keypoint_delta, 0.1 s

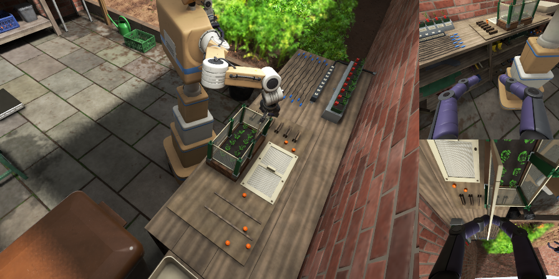R 321 738 742, 24 86 44, -84 -4 55, 0, tips 0 -5 144, 0 8 146. L 107 833 1651, 37 51 -77, -90 0 -44, 38, tips 0 28 146, 0 -27 146. Base. Camera 1073, 3 79 61, 100 -4 0

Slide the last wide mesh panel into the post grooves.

R500505500503501498496501503t500533475i500451455 L500500500496500498504500502i500500501 B500500500
